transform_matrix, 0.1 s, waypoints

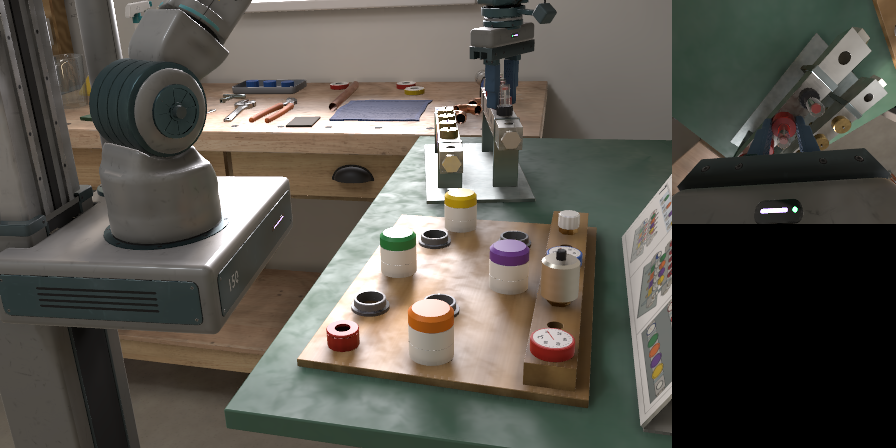R 493 415 137, 0 1 -100, -63 -78 -1, 33. Base. Camera 483 -825 397, -21 91 -36, 98 21 -6
matrix: 0.778 -0.628 0.004 0.493 -0.628 -0.778 0.009 0.415 -0.002 -0.009 -1.000 0.137; gripper: 0.033
base: 0.000 0.000 0.000

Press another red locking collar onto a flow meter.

matrix: 0.782 -0.623 0.003 0.493 -0.623 -0.782 -0.004 0.416 0.005 0.001 -1.000 0.127; gripper: 0.000
